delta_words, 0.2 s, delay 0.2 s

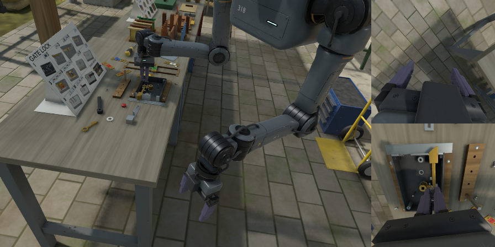R -144 683 1154, 0 100 -1, -100 0 -3, 12. L 88 654 426, -15 98 -9, -54 0 84, 94. Base. Camera 761, 6 64 76, 100 -10 0

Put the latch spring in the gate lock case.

R down 37 away 34 cw 9 close 12 L right 0 B500500500
